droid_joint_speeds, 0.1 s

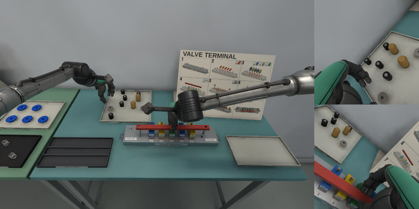R joints 120 7 -114 102 71 -69 100, 477 80 98, -1 -2 -100, 100 -1 -1, 14, tips 15 31 124, 23 60 125, 7 60 125, -10 42 56, -22 41 51. L joints 113 55 -120 71 108 -40 -5, 647 364 82, 0 0 -100, -96 26 0, 38, tips 15 -21 124, 24 -73 125, 7 -73 125, -10 -40 66, -21 -39 59. Torso joints 243. Base. Camera 121 160 535, 73 -3 -68, -1 -100 4

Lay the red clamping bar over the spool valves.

[-0.08, -0.04, -0.04, -0.02, -0.08, 0.02, 0.06, 1.00, 0.000, 0.000, 0.000, 0.000, 0.000, 0.000, 0.000, 0.000, 0.000, 0.000, 0.000, 0.000, 0.000, 0.000, 0.000, -0.32, -0.09, 0.05, -0.14, 0.06, 0.15, -0.09, 0.61, 0.000, 0.000, 0.000, 0.000, 0.000, 0.000, 0.000, 0.000, 0.000, 0.000, 0.000, 0.000, 0.000, 0.000, 0.000, 0.000, 0.000, 0.000, 0.00]
